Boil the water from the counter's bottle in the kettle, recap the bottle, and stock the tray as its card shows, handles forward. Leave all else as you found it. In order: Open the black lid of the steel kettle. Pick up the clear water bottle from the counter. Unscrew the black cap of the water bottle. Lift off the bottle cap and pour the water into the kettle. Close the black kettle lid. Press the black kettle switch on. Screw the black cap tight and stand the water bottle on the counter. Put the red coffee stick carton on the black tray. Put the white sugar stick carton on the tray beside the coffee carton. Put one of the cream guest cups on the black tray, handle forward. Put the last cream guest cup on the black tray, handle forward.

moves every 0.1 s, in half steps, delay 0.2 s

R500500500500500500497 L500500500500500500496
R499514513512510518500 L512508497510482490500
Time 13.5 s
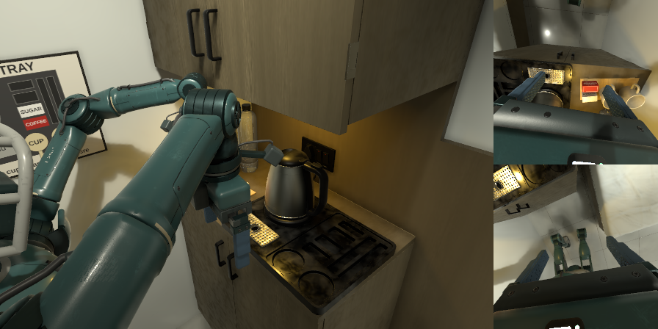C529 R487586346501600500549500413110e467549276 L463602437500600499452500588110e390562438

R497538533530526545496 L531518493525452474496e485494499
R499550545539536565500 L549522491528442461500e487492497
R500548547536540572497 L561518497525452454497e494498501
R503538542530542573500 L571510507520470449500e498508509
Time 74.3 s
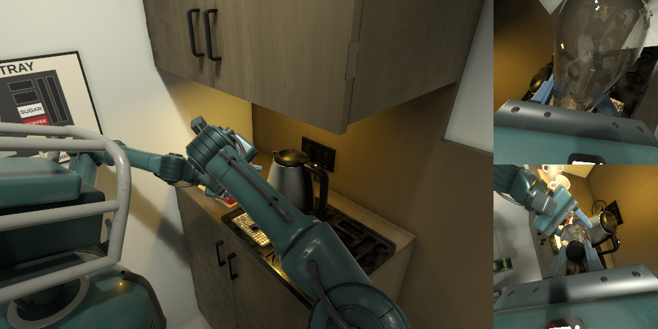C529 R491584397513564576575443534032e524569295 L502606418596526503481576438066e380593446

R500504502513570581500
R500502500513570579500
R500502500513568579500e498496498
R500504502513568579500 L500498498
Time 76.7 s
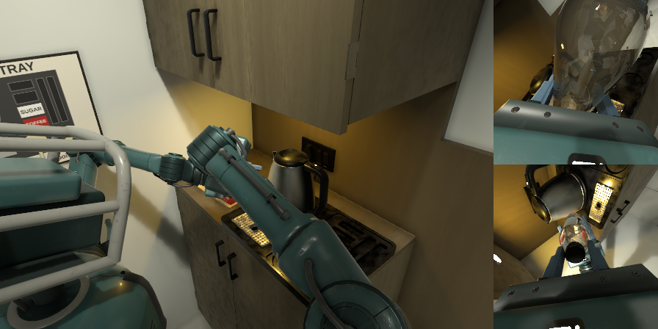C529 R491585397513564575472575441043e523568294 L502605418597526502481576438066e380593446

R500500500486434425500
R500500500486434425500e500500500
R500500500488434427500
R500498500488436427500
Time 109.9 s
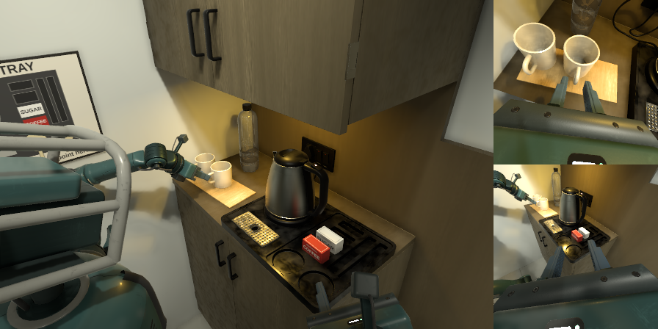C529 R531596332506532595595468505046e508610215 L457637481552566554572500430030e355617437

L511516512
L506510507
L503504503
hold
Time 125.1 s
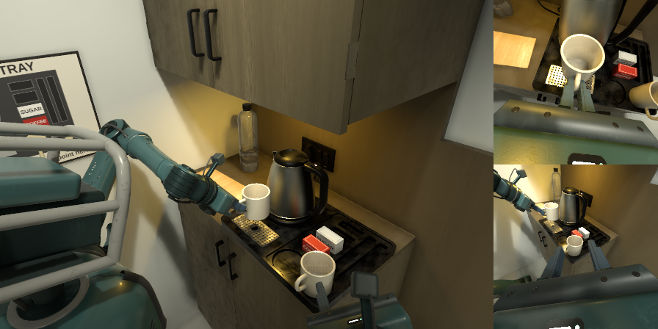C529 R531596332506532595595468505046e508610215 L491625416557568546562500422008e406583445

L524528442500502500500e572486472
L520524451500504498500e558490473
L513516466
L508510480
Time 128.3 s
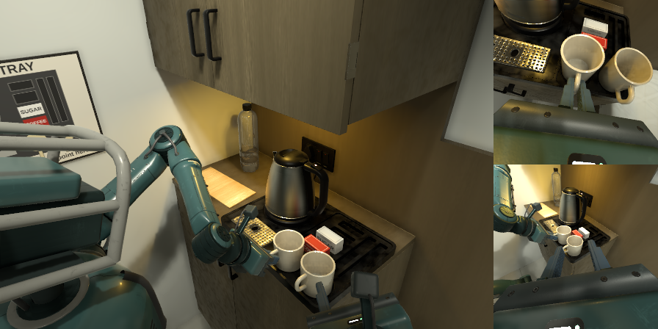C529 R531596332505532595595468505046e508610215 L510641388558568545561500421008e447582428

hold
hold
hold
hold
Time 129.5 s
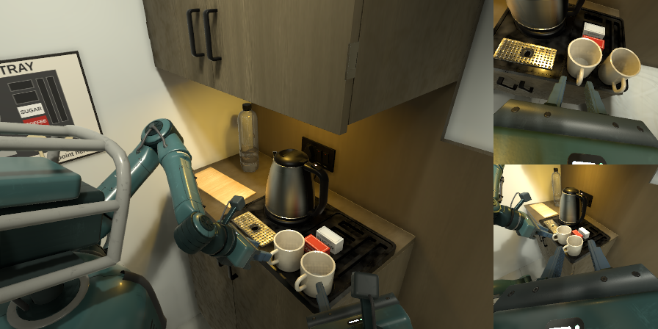C529 R531596332505532595595468505046e508610215 L502632387559568543558500419035e442577429

L467464573498516502500e379516557
L467464573499518504500e379528548
L467466573499518504500e382538540
L467466573498518502500e383542527
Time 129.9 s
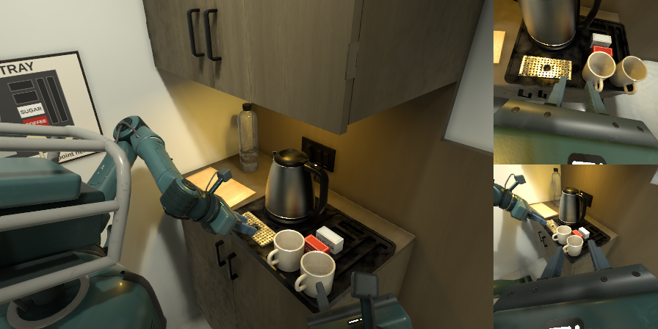C529 R531596332505532595595468505046e508610215 L494624401563569535548500412035e420579441

L467464573498518502500
L469468566498516500500
L475474554500514500500
L484482538500510502500
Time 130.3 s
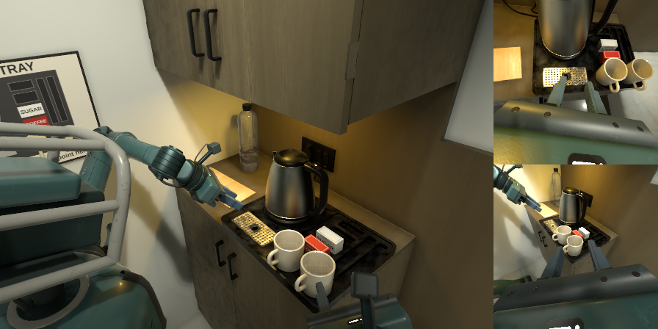C529 R531596332505532595595468505046e508610215 L487617417566571525535500407035e394588447

L491488522500506502500
L496494511
L499498504
hold
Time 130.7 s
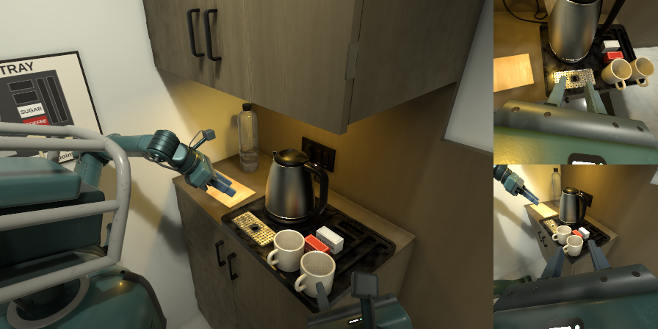C529 R531596332506532595595468505046e508610215 L484613424567571521529500404035e384594448

hold
hold
L500500500
hold
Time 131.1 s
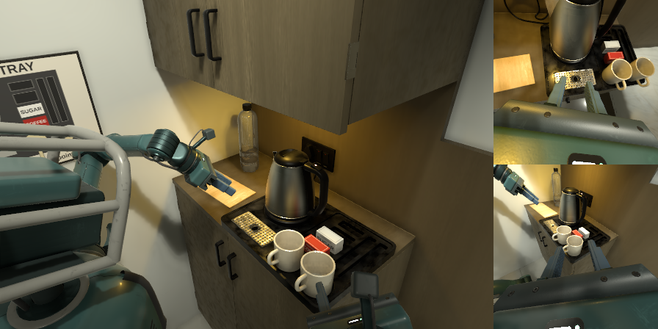C529 R531596332506532595595468505046e508610215 L484613424567571521529500404035e384594448

hold
hold
hold
hold
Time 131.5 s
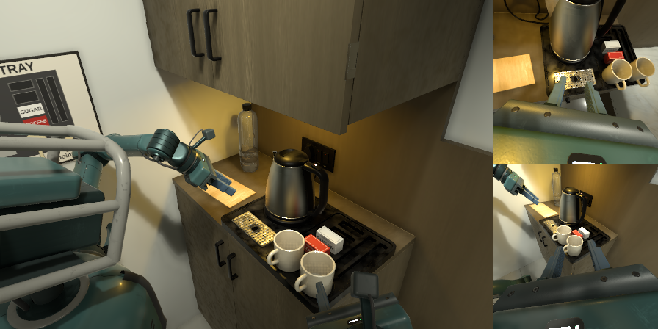C529 R531596332506532595595468505046e508610215 L484613424567571521529500404035e384594448

hold
hold
hold
hold
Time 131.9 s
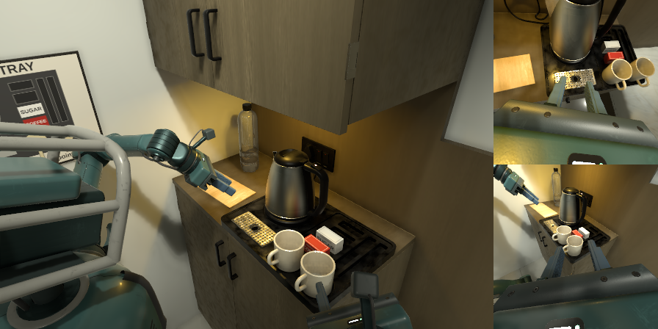C529 R531596332505532595595468505046e508610215 L484613424567571521529500404035e384594448

hold
hold
hold
hold
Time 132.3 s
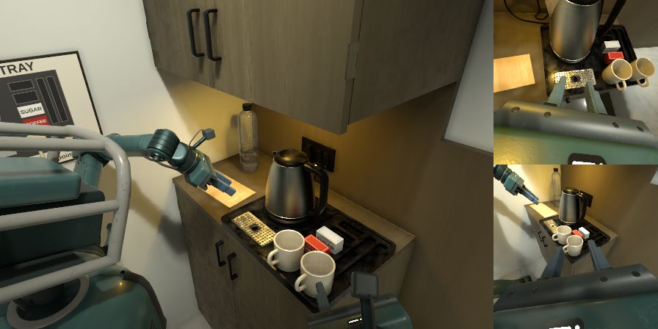C529 R531596332506532595595468505046e508610215 L484613424567571521529500404035e384594448

hold
hold
hold
hold
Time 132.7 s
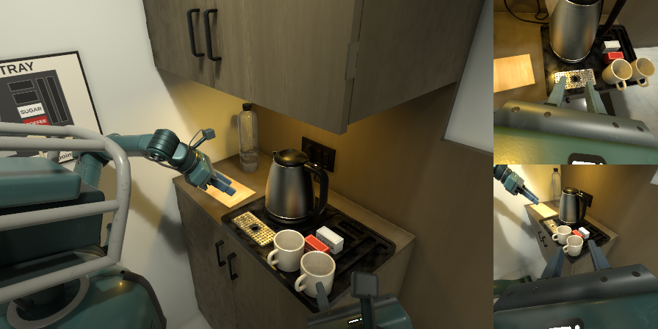C529 R531596332506532595595468505046e508610215 L484613424567571521529500404035e384594448

hold
hold
hold
hold
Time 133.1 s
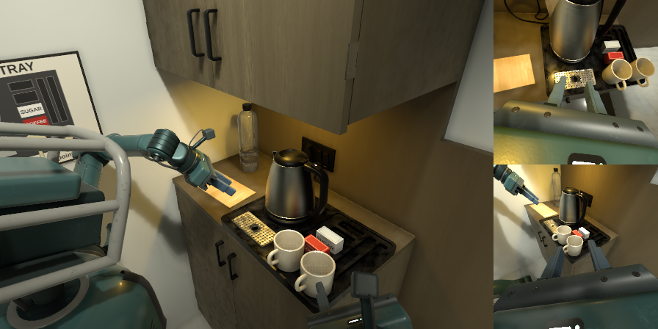C529 R531596332506532595595468505046e508610215 L484613424567571521529500404035e384594448

hold
hold
hold
hold
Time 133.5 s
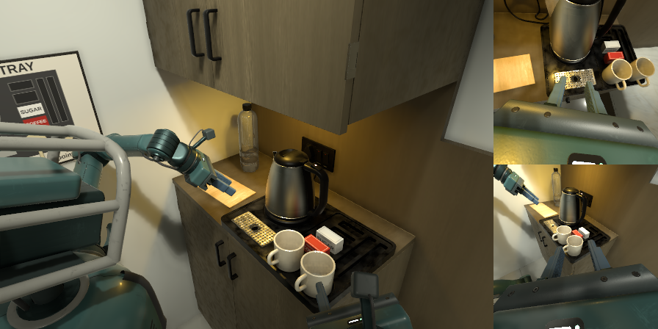C529 R531596332506532595595468505046e508610215 L484613424567571521529500404035e384594448

hold
hold
hold
hold
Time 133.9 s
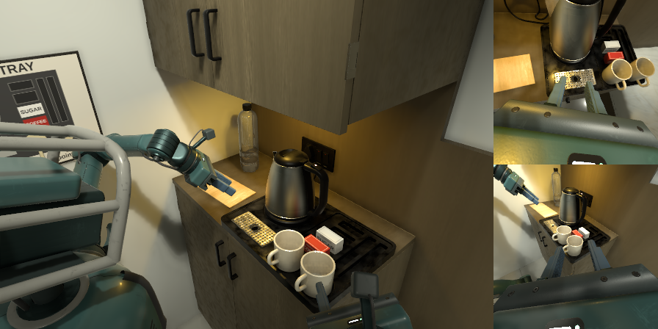C529 R531596332506532595595468505046e508610215 L484613424567571521529500404035e384594448

hold
hold
hold
hold
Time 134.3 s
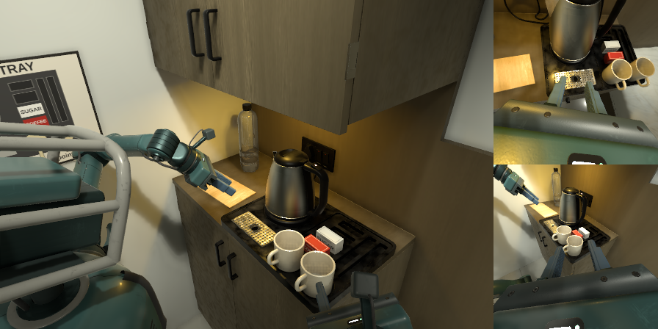C529 R531596332506532595595468505046e508610215 L484613424567571521529500404035e384594448

hold
hold
hold
hold
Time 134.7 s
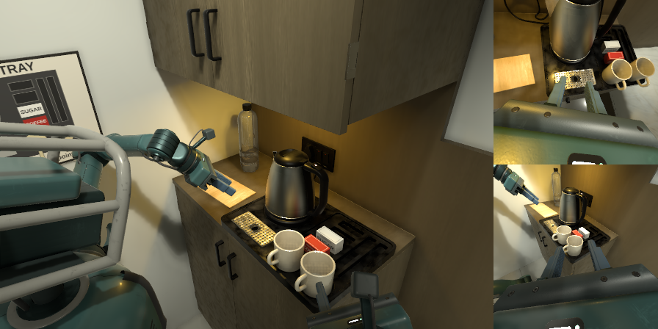C529 R531596332506532595595468505046e508610215 L484613424567571521529500404035e384594448

hold
hold
hold
hold
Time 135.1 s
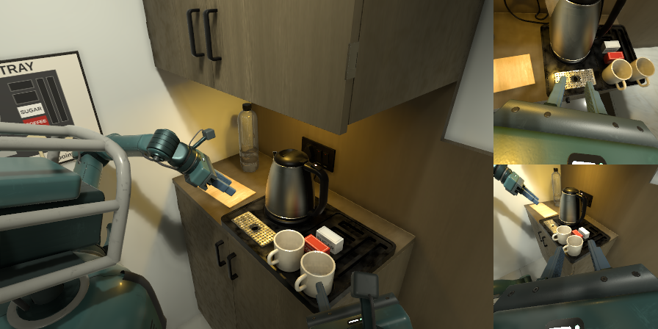C529 R531596332506532595595468505046e508610215 L484613424567571521529500404035e384594448

hold
hold
hold
hold
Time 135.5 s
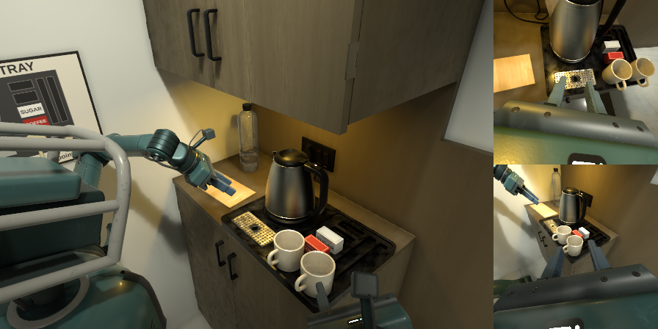C529 R531596332506532595595468505046e508610215 L484613424567571521529500404035e384594448

hold
hold
hold
hold
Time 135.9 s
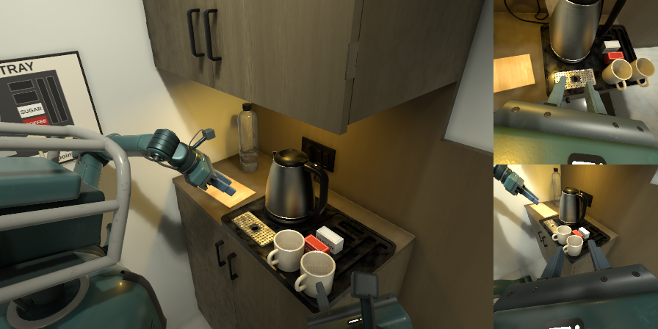C529 R531596332506532595595468505046e508610215 L484613424567571521529500404035e384594448

hold
hold
hold
hold
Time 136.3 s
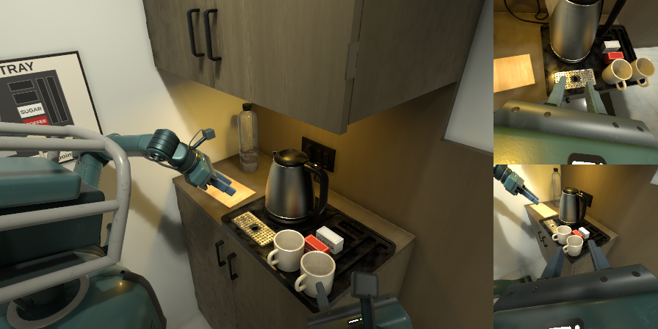C529 R531596332506532595595468505046e508610215 L484613424567571521529500404035e384594448

hold
hold
hold
hold
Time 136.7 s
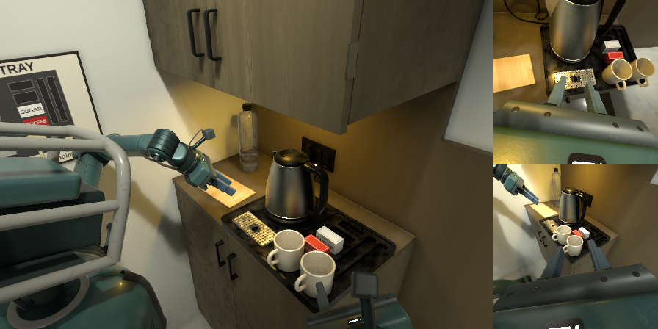C529 R531596332506532595595468505046e508610215 L484613424567571521529500404035e384594448

hold
hold
hold
hold
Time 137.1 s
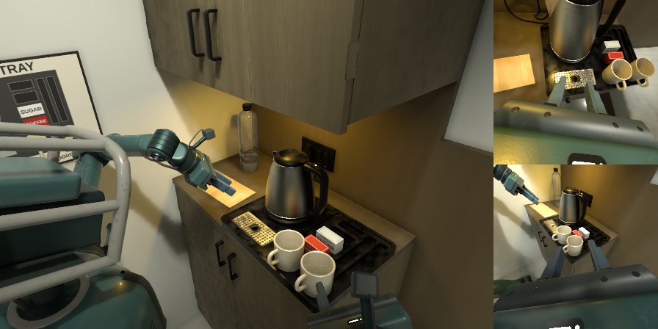C529 R531596332506532595595468505046e508610215 L484613424567571521529500404035e384594448

hold
hold
hold
hold
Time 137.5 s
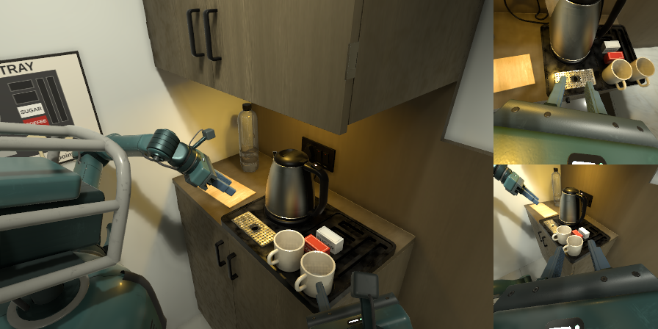C529 R531596332506532595595468505046e508610215 L484613424567571521529500404035e384594448

hold
hold
hold
hold
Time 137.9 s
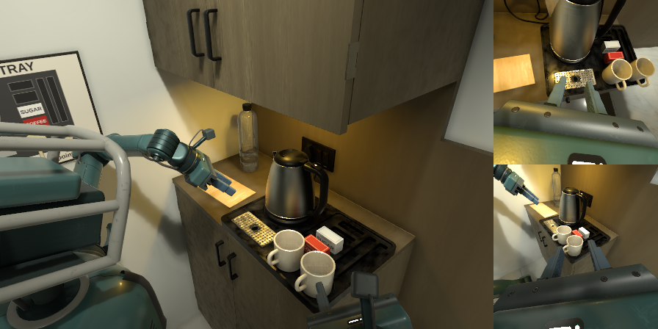C529 R531596332506532595595468505046e508610215 L484613424567571521529500404035e384594448

hold
hold
hold
hold
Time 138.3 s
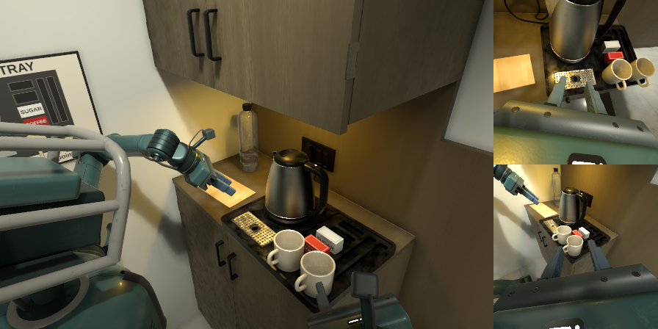C529 R531596332506532595595468505046e508610215 L484613424567571521529500404035e384594448

hold
hold
hold
hold
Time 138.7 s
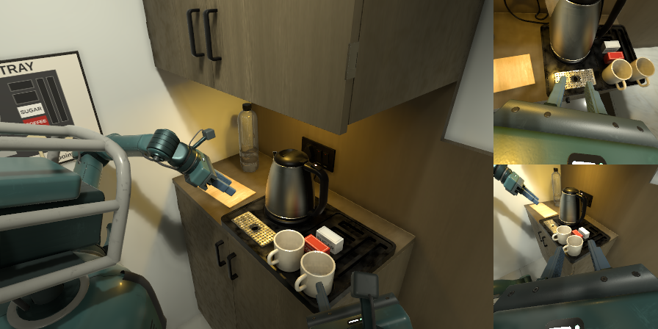C529 R531596332506532595595468505046e508610215 L484613424567571521529500404035e384594448

hold
hold
hold
hold
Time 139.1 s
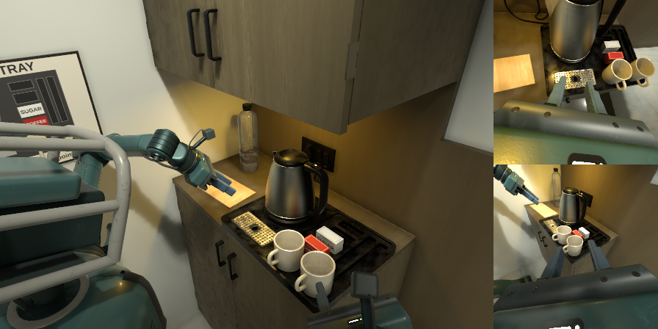C529 R531596332506532595595468505046e508610215 L484613424567571521529500404035e384594448

hold
hold
hold
hold
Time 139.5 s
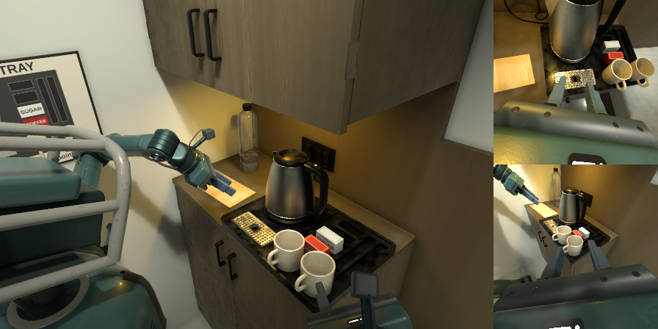C529 R531596332506532595595468505046e508610215 L484613424567571521529500404035e384594448

hold
hold
hold
hold
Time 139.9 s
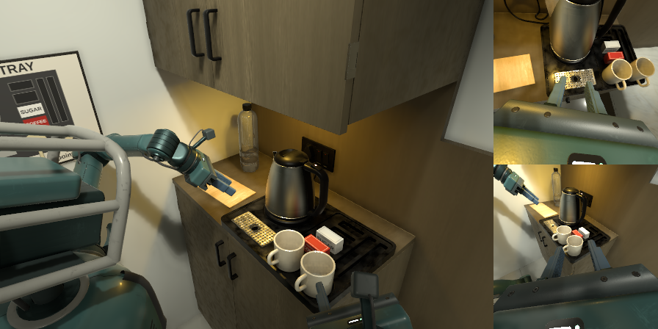C529 R531596332506532595595468505046e508610215 L484613424567571521529500404035e384594448

hold
hold
hold
hold
